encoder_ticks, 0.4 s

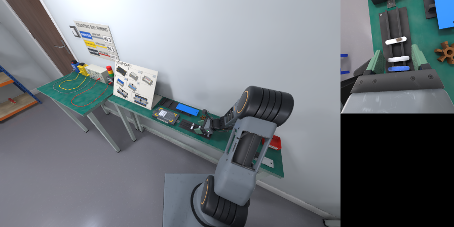R joints 23 32 122 72 50 34, 469 -23 33, 34 65 -68, 88 -47 -1, 64. Torso joints 441. Base. Camera 19 167 667, 67 1 -74, 1 -100 0
2307,2415,3441,2869,2616,2439,64,441,0,0,2048

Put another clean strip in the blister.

2307,2415,3441,2869,2616,2438,52,441,0,0,2048
